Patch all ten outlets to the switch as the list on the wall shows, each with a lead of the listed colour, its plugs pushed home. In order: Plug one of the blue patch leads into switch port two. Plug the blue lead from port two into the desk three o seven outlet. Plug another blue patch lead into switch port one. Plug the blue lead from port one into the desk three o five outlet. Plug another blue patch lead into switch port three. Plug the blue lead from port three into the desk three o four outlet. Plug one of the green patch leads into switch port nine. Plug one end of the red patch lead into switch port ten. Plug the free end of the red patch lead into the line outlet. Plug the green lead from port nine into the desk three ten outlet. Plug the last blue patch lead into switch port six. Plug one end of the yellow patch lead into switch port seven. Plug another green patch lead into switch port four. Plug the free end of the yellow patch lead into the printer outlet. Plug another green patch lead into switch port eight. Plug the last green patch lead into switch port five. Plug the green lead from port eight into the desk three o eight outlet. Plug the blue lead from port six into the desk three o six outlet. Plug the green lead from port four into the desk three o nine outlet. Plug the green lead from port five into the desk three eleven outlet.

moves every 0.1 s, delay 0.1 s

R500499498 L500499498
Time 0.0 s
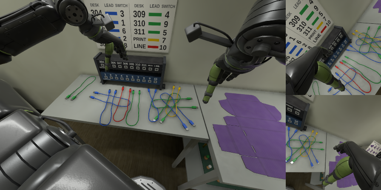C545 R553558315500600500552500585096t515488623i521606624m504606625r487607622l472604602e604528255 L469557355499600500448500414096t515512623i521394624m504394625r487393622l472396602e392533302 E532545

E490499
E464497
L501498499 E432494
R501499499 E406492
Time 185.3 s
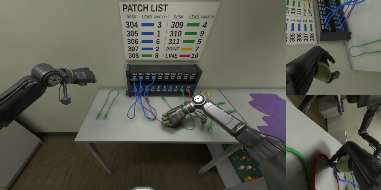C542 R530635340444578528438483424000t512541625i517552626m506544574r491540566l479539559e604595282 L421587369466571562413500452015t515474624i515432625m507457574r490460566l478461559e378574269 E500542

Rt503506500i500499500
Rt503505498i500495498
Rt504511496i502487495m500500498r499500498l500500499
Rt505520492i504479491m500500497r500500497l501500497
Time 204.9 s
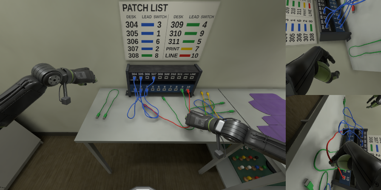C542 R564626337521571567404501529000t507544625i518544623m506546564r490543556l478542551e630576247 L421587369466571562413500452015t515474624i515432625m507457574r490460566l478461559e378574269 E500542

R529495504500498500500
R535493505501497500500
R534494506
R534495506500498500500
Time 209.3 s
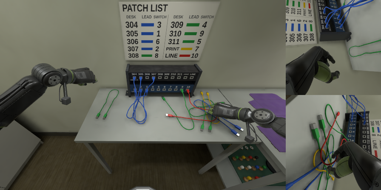C542 R606628353521571567404500529015t515525624i515568625m506544574r490540565l479539560e632569246 L421587369466571562413500452015t515474624i515432625m507457574r490460566l478461559e378574269 E500542

R499497499
R499494498
R499485496
R498475495
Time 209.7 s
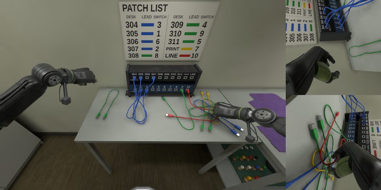C542 R606625353521571568404500529015t515525624i515568625m506544574r490540566l479539560e632567245 L421587369466571562413500452015t515474624i515432625m507457574r490460566l478461559e378574269 E500542

R497466493
R497464491
R498476494
R499491498
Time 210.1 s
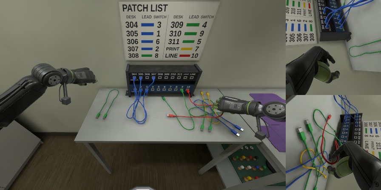C542 R605612350521571568404500529015t515525624i515568625m506544574r490540566l479539560e633560242 L421587369466570562413500452015t515474624i515432625m507457574r490460566l478461559e378574270 E500542

hold
hold
hold
hold
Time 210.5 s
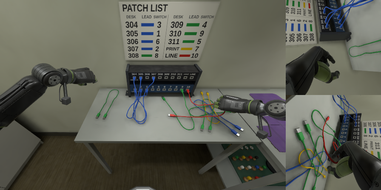C542 R605612350520571567404500529015t515525624i515568625m506544574r490540566l479539560e633560242 L421587369466571562413500452015t515474624i515432625m507457574r490460566l478461559e378574269 E500542

hold
hold
R498501498t500492500i500508500
R496502497t500480500i500520500
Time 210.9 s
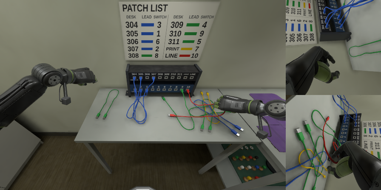C542 R604612350520571567404500529021t515522624i515571625m506544574r490540566l479539560e633560242 L421587369466571562413500452015t515474624i515432625m507457574r490460566l478461559e378574269 E500542

R495502497t500479500i500521500
R495503497
R495503497
R494503497
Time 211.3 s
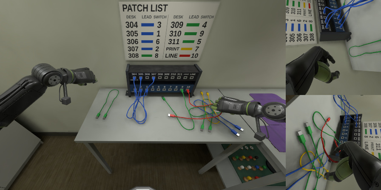C542 R603614349520571567404500529047t515504624i515589625m506544574r490540566l479539560e633560241 L421587369466571562413500452015t515474624i515432625m507457574r490460566l478461559e378574269 E500542

R494504496
R494504496
R494503497
R495503497
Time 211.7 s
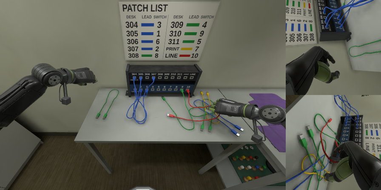C542 R600616348521571568404500529048t515503624i515590625m506544574r490540566l479539560e633560241 L421587369466571562413500452015t515474624i515432625m507457574r490460566l478461559e378574269 E500542

R495503497
R496502497
hold
hold
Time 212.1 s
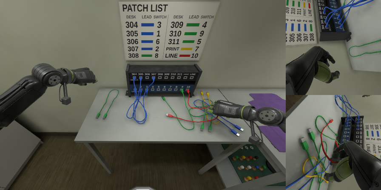C542 R599617347521571567404500529048t515503624i515590625m506544574r490540566l479539560e633560241 L421587369466571562413500452015t515474624i515432625m507457574r490460566l478461559e378574270 E500542

R499499499
hold
hold
hold
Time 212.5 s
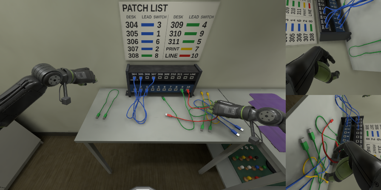C542 R599617347520571567404500529048t515503624i515590625m506544574r490540566l479539560e633560241 L421587369466571562413500452015t515474624i515432625m507457574r490460566l478461559e378574270 E500542

R493494499t500506500i500495500
R486489499
R485480500t500503500i500499500
R486471501t500507500i500495500m500500499r500500499l500500499
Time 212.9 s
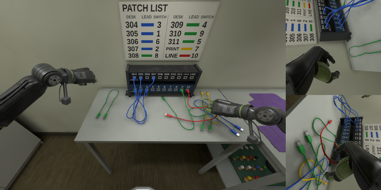C542 R594613347520571568404500529041t515508624i516585625m506544574r490540566l479539560e633560242 L421587369466571562413500452015t515474624i515432625m507457574r490460566l478461559e378574269 E500542

R490463502t500501500i500499500m500500501r500500501l500499500
R494460503t500507500i500493500m500500499r500500499l500500499
R497473501t500498500i500501500m500500501r500500501l500500501
hold
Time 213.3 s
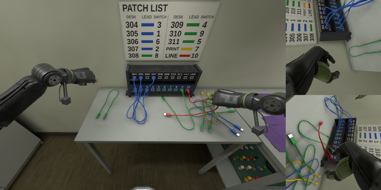C542 R591599348520571567404500529035t515512624i516581626m506544573r490540565l479539559e633559242 L421587369466571562413500452015t515474624i515432625m507457574r490460566l478461559e378574270 E500542

hold
hold
R500499499
Rl500500499
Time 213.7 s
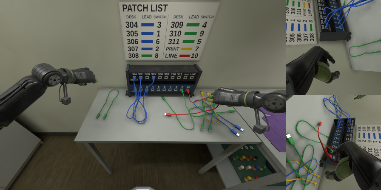C542 R591599348520571567404500529039t515509624i516583626m506544574r490540566l478539560e633559242 L421587369466571562413500452015t515474624i515432625m507457574r490460566l478461559e378574269 E500542

R500501499
R503515499
R506531499
R507538498
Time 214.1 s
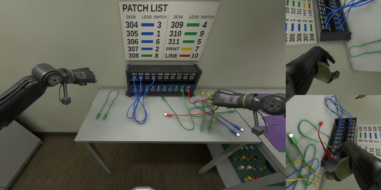C542 R593606348520571567404500529040t515509624i516583626m506544574r490540566l478539559e633560242 L421587369466571562413500452015t515474624i515432625m507457574r490460566l478461559e378574270 E500542

R507538498
R507537498
R507534498
R504521498
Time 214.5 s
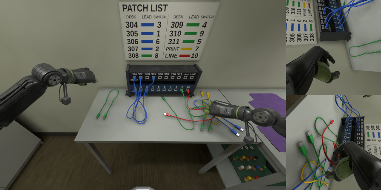C542 R596622348520571567404500529040t515509624i516583626m506544574r490540566l478539559e633564243 L421587369466571562413500452015t515474624i515432625m507457574r490460566l478461559e378574269 E500542

hold
hold
hold
hold
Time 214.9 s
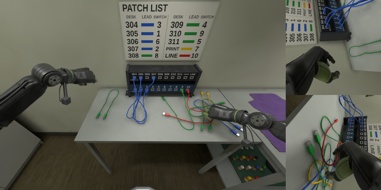C542 R596624348520571568404500529040t515509624i516583626m506544574r490540566l478539559e633565243 L421587369466571562413500452015t515474624i515432625m507457574r490460566l478461559e378574269 E500542

hold
R500498500
hold
R499498499
R499498499
hold
Rm499497499r500498500l501499501
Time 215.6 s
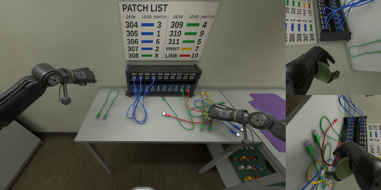C542 R596624348520571568404500529040t515509624i516583626m506544574r490540566l478539559e633565243 L421587369466571562413500452015t515474624i515432625m507457574r490460566l478461559e378574269 E500542

Rm500501503r499500504l501501503
Rm499501504l500500503
Rm500501504r499500504l499500503
Rm499501504r499501504l499500503
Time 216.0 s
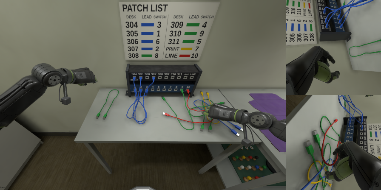C542 R596624348520571567404500529040t515509624i516583626m506544578r489540570l478539562e633565243 L421587369466571562413500452015t515474624i515432625m507457574r490460566l478461559e378574269 E500542

Rm500501504r499501504l499500503
Rm500502504r499501504l499500503
Ri499501500m500502504r500501504l499501503
Rm500502504r500501504l499501503
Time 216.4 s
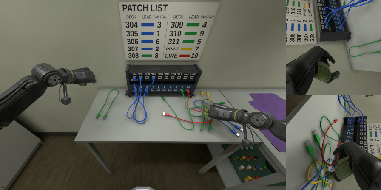C542 R596624348520571567404500529041t515509624i516584626m505545582r488540575l477539566e633565243 L421587369466571562413500452015t515474624i515432625m507457574r490460566l478461559e378574269 E500542

Rm500502504r500501504l500501503
Rm500502504r500502504l500501503
Rm500502504r500502504l500501503
Rm500502504r500502504l500501503
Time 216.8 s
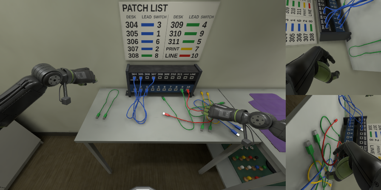C542 R596624348520571567404500529042t515509624i515585626m505547587r488542580l477540570e633565243 L421587369466571562413500452015t515474624i515432625m507457574r490460566l478461559e378574269 E500542

R500497498m500503504r500502504l500502503
R502489490m500503504r500502504l500502503
R503479482m499503504r500502504l500502503
R504475478m499503504r500502504l500502503
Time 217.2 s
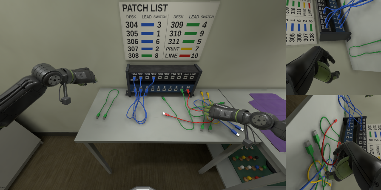C542 R597621345521571567404500529044t515509624i515584625m505550592r489544584l476542573e634559240 L421587369466571562413500452015t515474624i515432625m507457574r490460566l478461559e378574269 E500542

R504475477m500503504r500503504l500502503e501472480
R503475478m500503504r500503504l500502503e499475478
R504474479m500503504r500503504l500502503e497475478
R504476479m500504504r500503504l500502503
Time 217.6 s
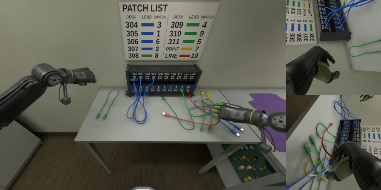C542 R599609335521571568404500529046t515509624i515585626m505554597r488548590l476545577e633546230 L421587369466570562413500452015t515474624i515432625m507457574r490460566l478461559e378574270 E500542

R503477480m500504504r500503504l500502503
R502485487m500504503r500503504l500503503
Rm500504503r500504503l500503503
Rm500504503r500504503l500503503
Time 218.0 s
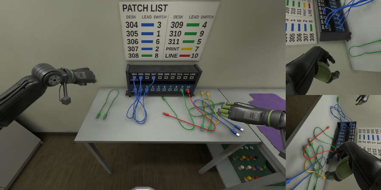C542 R601603329521571568404500529048t515509624i515585626m505558601r488551594l476547581e632541224 L421587369466570562413500452015t515474624i515432625m507457574r490460566l478461559e378574270 E500542

Rm500504503r500504503l500503503
Rm500504503r500504503l500503503
Rm500505503r500504503
R500496506500503499500t500512500i500489500m501482475r501485475l502489480 L505501495500498500500
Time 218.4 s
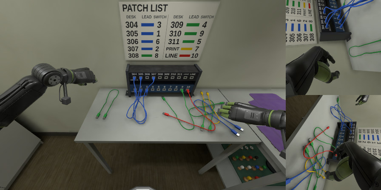C542 R601603329521571567404500529050t515509624i515585626m505563605r488557598l476551585e632541224 L421587369466571562413500452015t515474624i515432625m507457574r490460566l478461559e378574270 E500542

R500492518500509499500t500513500m501480469r502483468l503488475e501497516 L516505487500494500500
R500489526500512500500t500513500i500489500e502501522 L524508482500492500500
R500487532500513501500t500503500i500497500m501496489r501497488 L528510479500491500500
R501486535500513500500t500501500i500498500 L530510477500491500500
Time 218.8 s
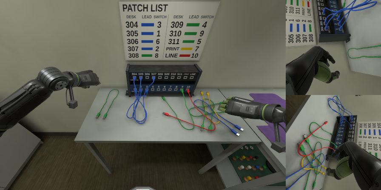C542 R601599338530571564409501541022t515522624i515573626m506544575r490540568l479540561e633543233 L428590364460570559417500444015t515474624i515432625m507457574r490460566l479461559e380577271 E500542

R502484538501514500500t500502499i500497499 L532512475500491500500
R503481541502516500500t500509498i500491498m500500498r500501498l500500498 L535513473500491499500
R503481543501517499500t500504500i500496500m500499500r500501500l500499500 L536513473500491499500
R501482543501516499500t500503500i500496500m500500499r500500499l500500499e475555559 L536514473500490500500
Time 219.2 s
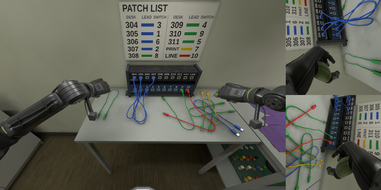C542 R602592358544571555422500563013t515527623i516567624m506544573r490540565l479539559e630572251 L445597352452571552427500431015t515474624i515432625m507457574r490460566l479461559e387585278 E500542

R498484518501513499500t500496501i500502501m500500501r500500501l500500501 L535513473500490500500
R498488482500510499500t500501500i500498500 L535513472500490500500
R500490460501508499500t500499500i500501500 L536512470500490500500
R500492456501507500500t500503499i500496499 L536512471500490500500
